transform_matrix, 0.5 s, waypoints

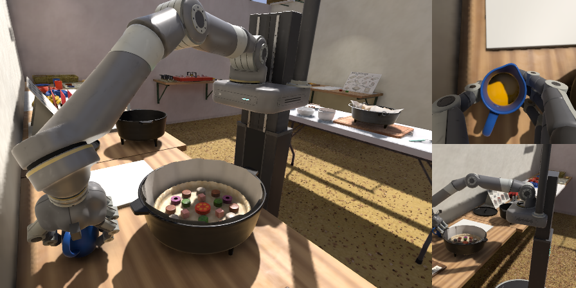R 710 89 52, -13 -49 -86, -97 25 0, 70, tips 0 -49 176, 30 30 178, 0 45 178, -30 35 178. Base. Camera 810 601 439, -66 -66 -35, -72 70 5
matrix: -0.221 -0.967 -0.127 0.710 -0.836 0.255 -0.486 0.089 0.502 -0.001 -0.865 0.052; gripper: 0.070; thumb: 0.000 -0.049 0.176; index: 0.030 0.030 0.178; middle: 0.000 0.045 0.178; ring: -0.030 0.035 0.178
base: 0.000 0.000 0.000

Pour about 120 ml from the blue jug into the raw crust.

matrix: -0.221 -0.967 -0.127 0.710 -0.836 0.255 -0.486 0.089 0.502 -0.001 -0.865 0.080; gripper: 0.053; thumb: 0.000 -0.028 0.173; index: 0.030 0.019 0.175; middle: 0.000 0.034 0.177; ring: -0.030 0.024 0.176
